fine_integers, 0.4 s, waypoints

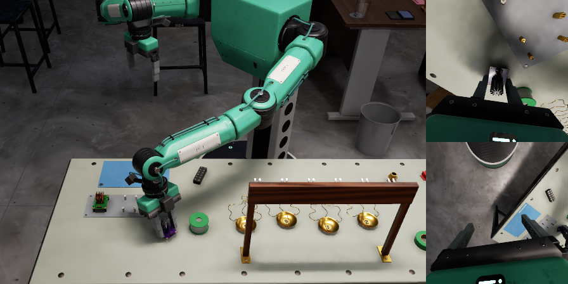R 576 -52 1065, 0 0 -100, 0 100 0, 110. L 830 329 822, 1 28 -96, -100 2 0, 39. Camera 1355 966 1784, -58 -52 -62, -69 73 3
57640,-5163,106471,5,-31387,20,11000,83049,32947,82194,-20450,20858,2882,3895

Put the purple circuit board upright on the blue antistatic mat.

57530,-5168,106544,8,-31406,15,11000,83031,32995,85401,-20452,20868,2875,3258
